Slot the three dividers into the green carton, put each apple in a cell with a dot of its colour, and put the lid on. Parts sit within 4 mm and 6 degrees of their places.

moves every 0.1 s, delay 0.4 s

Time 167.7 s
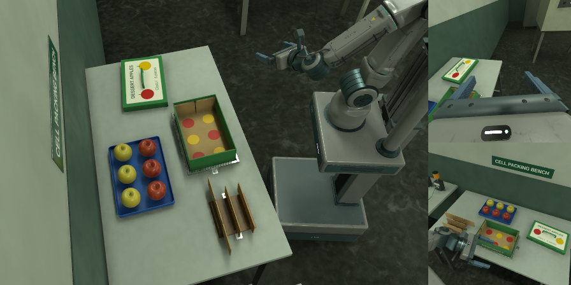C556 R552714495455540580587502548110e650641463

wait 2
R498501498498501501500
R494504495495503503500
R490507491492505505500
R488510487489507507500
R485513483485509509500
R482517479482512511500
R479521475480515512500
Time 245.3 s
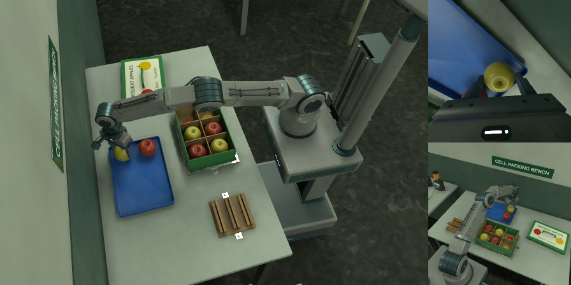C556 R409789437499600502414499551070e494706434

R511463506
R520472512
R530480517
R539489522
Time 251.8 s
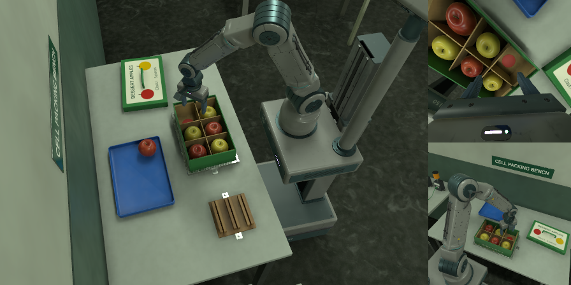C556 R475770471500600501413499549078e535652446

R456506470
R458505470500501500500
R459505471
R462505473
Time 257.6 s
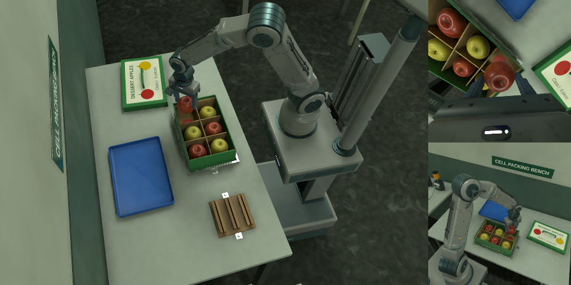C556 R473768478499600501413499549069e533653448

R500526500
R500522500
R501516500
R501510500
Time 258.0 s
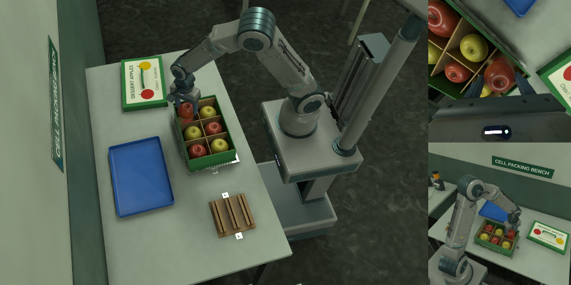C556 R473778478499600501413499549069e528657448

R500506500
hold
R500500500500501500510
R500499500500501500503
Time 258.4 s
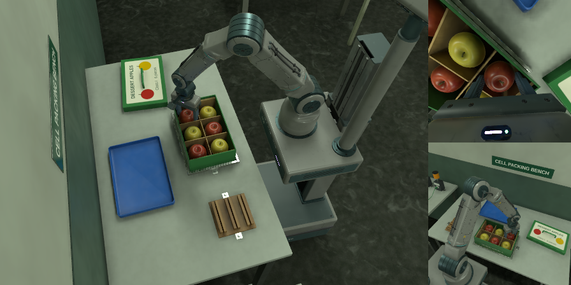C556 R473788478500600501413499549069e521661449

hold
hold
hold
hold
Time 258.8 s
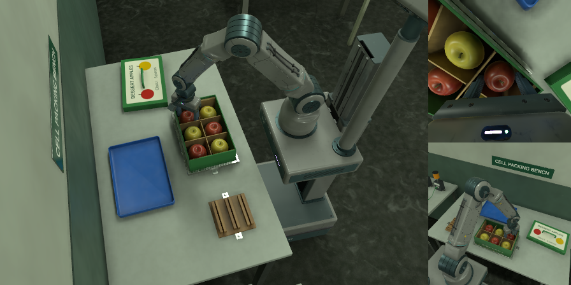C556 R473789478500600500413499550078e520662449

hold
hold
hold
hold
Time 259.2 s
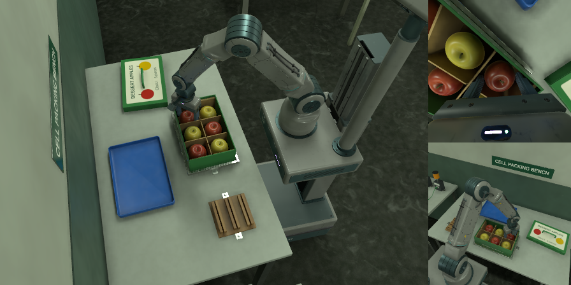C556 R473789478499600501413499550072e520662449

hold
R500494500
R500487500
R500475500
R501465499500499500500
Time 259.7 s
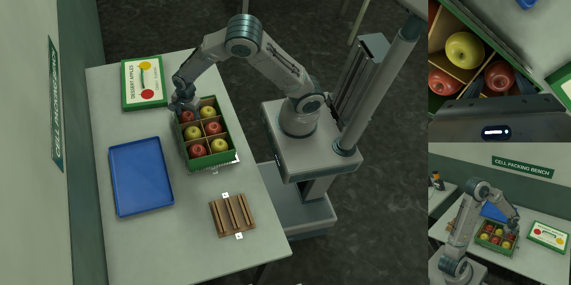C556 R473789478499600501413499550072e520662449

R502464494499498500500
R504468488498496501500
R507477478497492501500
R511486468496488502500
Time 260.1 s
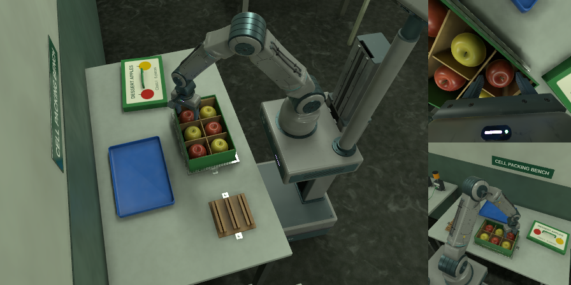C556 R473783478499600501413499550072e524659449

R513494459495486502500
R514498454494484502470
R515500452493483501500
R516500452493483501500
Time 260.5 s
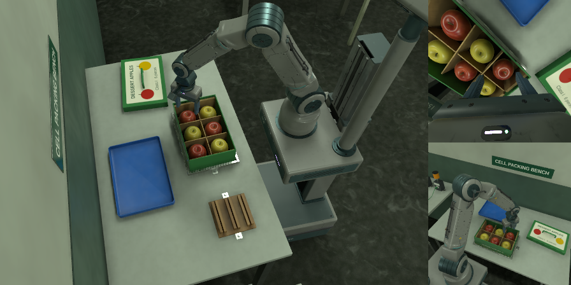C556 R474770473498600498410499544072e535652448

R516500452493483501500
R516500452492483500500
R516500452492483500500
R517499452493483499500
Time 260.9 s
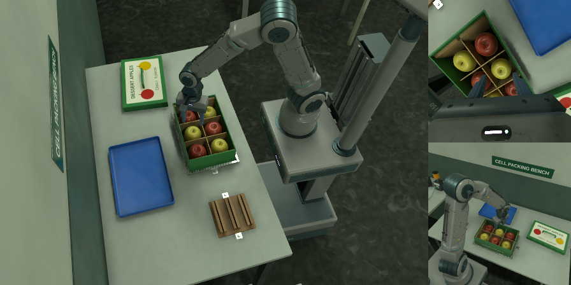C556 R480768453497599489402499522043e543648447

R517499452493484499500
R516500452492484498500
R517500453493483498500
R517499453493483498500
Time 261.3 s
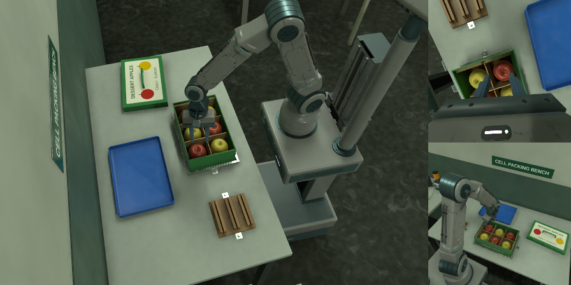C556 R487768429501597476400499492042e547647445

R518499453493483497500
R517499454493483497500
R518499454493483496500
R519499454494483496500
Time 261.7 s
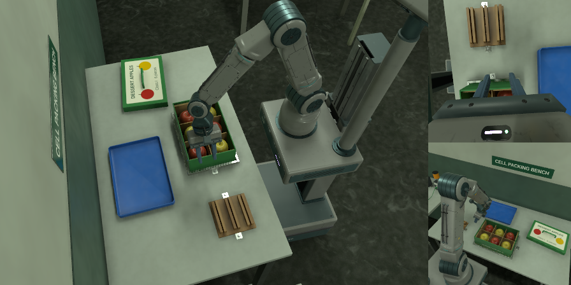C556 R493768410509595469404499471042e546648442

R518499454494484496500
R518499454494484495500
R518499454495483495500
R518500454495483495500
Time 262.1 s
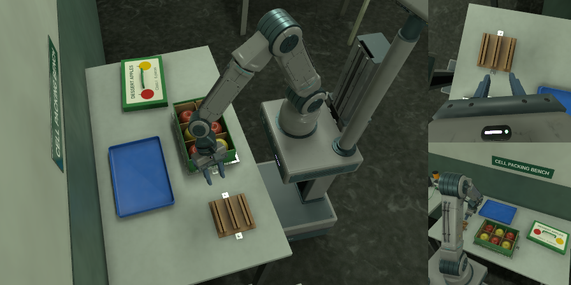C556 R500768389522591464415499447042e542651437

R518499455495483494500
R518499456496483494500
R518499455496484494500
R518499455496484494500
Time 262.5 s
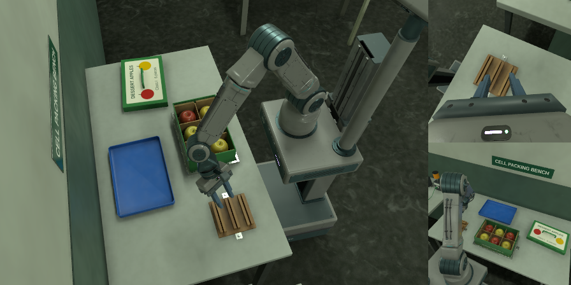C556 R509768366539585465434499425042e534658426

R517499456497483493500
R517499457498483493500
R518499456498484493500
R518499457498484494500
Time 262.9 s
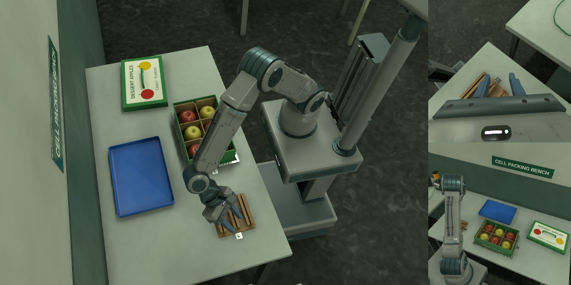C556 R515767349553580471452500412042e530666417

R516499459498484494500
R515499462499485494500
R511499471499490495500
R507499482499494497500
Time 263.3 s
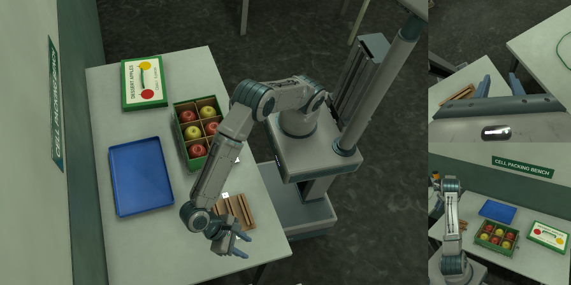C556 R523767329567573484476500403042e525681403

R503498492499497498500
hold
hold
hold
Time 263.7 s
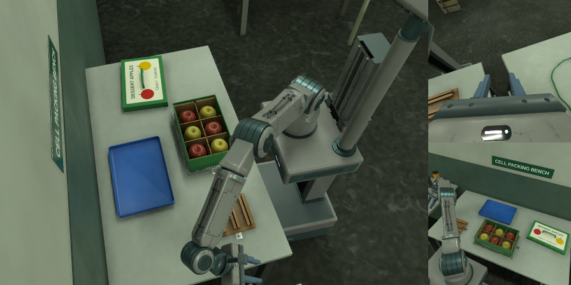C556 R529767313575567498498500400042e526702388

hold
hold
R499498500
R500492500e501492499
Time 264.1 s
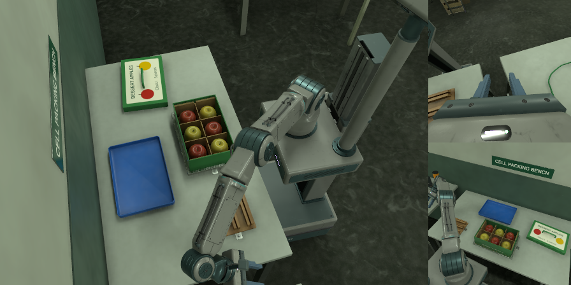C556 R530767311576565500500500400042e526707385

R500487501e501485499
R500487501e501486499
R500494500e500493500
hold
hold
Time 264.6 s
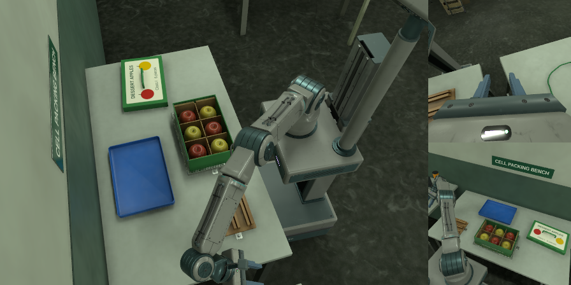C556 R529765311576565500500500400042e527705385

hold
hold
B500500498
B500500493
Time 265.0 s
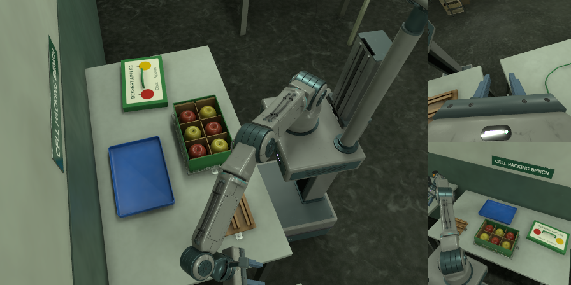C556 R529762311576565500500499400042e527701385

B500500485
B500500475
R499499501 B500500466
R498499501 B500500458
B500500452
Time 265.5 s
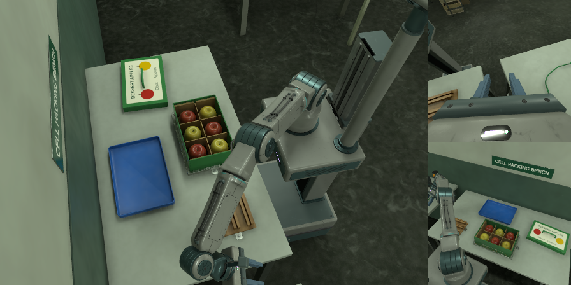C556 R528762311576565499499499400042e525701386

R499500501 B500500446
B500500439
R500500501 B500500433
B501500428
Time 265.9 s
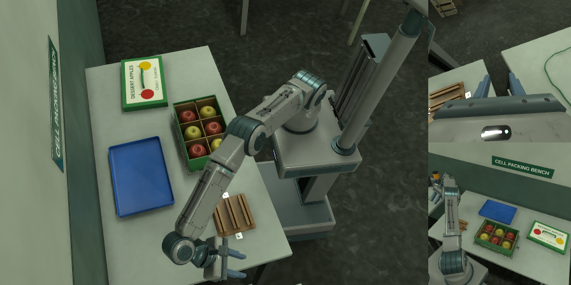C556 R512761320575565491488499401042e517702396

B501500425
B501500421
R500500501 B501500419
B501500417
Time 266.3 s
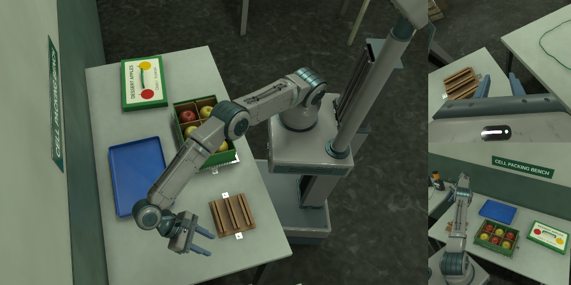C556 R490762336573565479472499404042e509701408

B501500417
R500499500 B500500418
B500500420
B501500423
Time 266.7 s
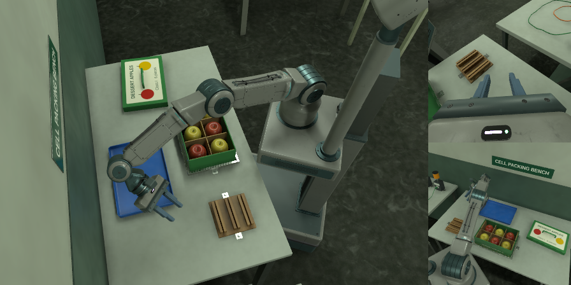C556 R464762364566565462451499413042e499701430

B501500427
B501500431
B501501436
B501501442
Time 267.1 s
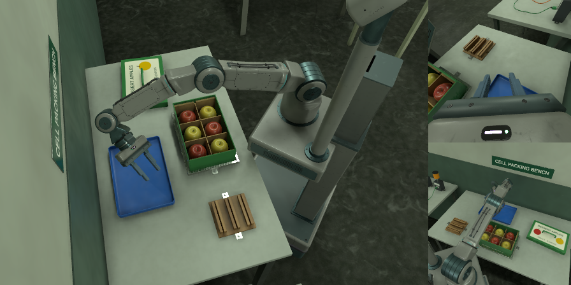C556 R443762404553565446429499430042e494702461

B501501449
R501500499 B501501456
B500501464
R500500499 B500501473
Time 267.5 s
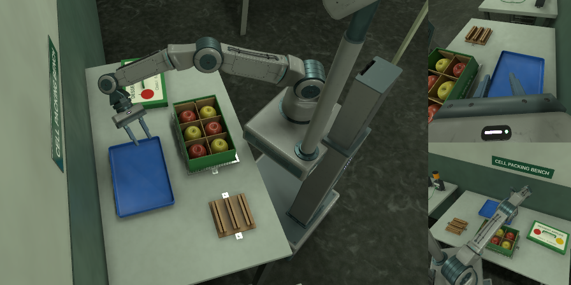C556 R435761433542565437417499444042e495701477

B500501482
R500500499 B501501491
R500500499 B504501494
B513501489
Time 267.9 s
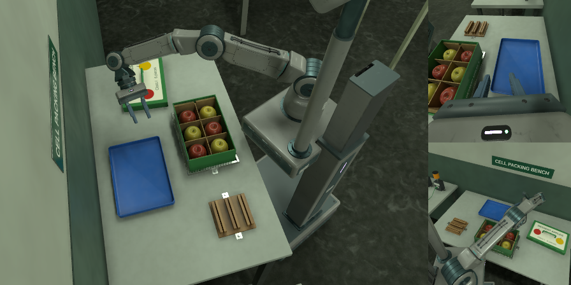C556 R433762456533565432410499456042e498701491

R500500500 B527500475
B541499457
R499500506 B551497443
B557496439
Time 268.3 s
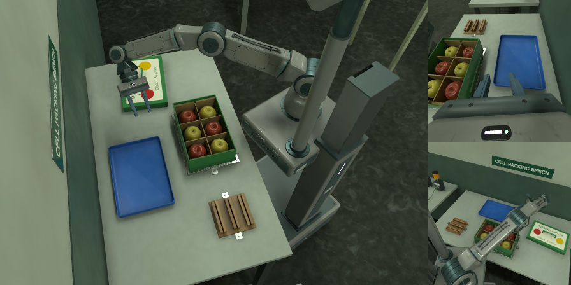C556 R432761462530565431409499459042e498701496

B558496440
B555496445
R501500499 B548496452
B537497462
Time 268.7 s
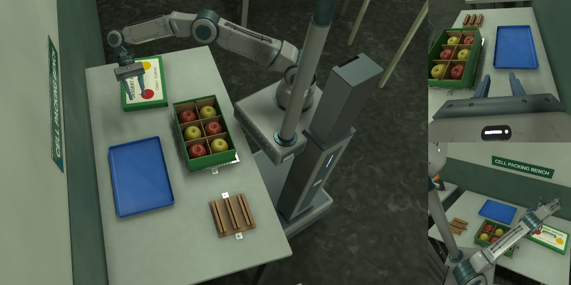C556 R424762488525566429406500467042e494701516

R501499498 B523497477
B509498491
R500499496
hold
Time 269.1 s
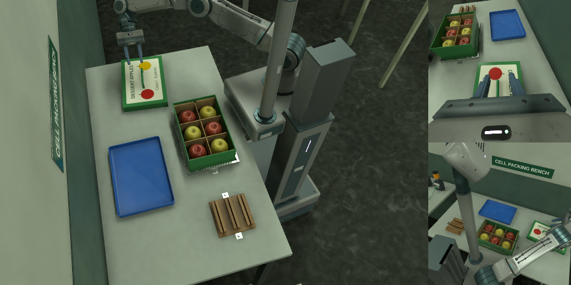C556 R418762536514565425402500482042e491701551

hold
hold
hold
R500501500 B500500500
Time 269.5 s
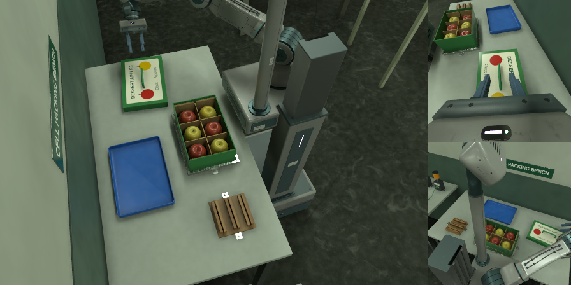C556 R418761547510565425401499486042e491701560

R501507498501500500500
R502514496
R504525493502500500500
R504534492503500500500
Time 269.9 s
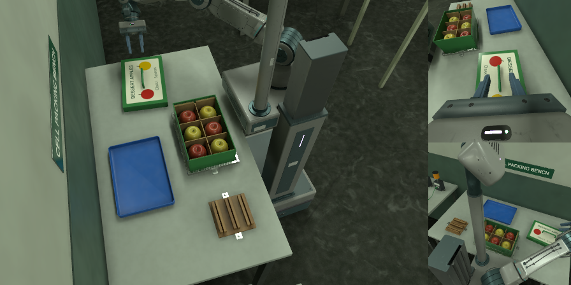C556 R418762547510565425401499486042e491701560

R503529493503500500500
R503519495
R502509498502500501500
hold
